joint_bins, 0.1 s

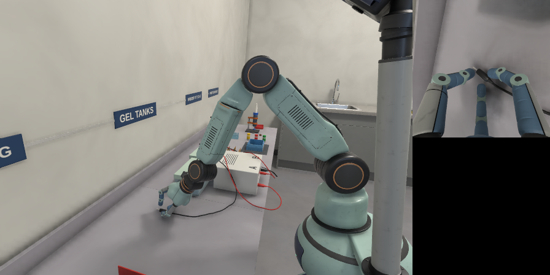R joints -10 29 121 39 -22 157, 535 49 25, 63 -11 -77, -76 12 -64, 28, tips 0 -22 147, 19 11 147, -19 11 147. Torso joints 220. Base. Camera 163 737 542, 28 -91 -29, -95 -31 3

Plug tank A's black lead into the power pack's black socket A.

128 130 128 125 127 131 49 128 129 128 127 128 128 128 127 128 128 128 128 128
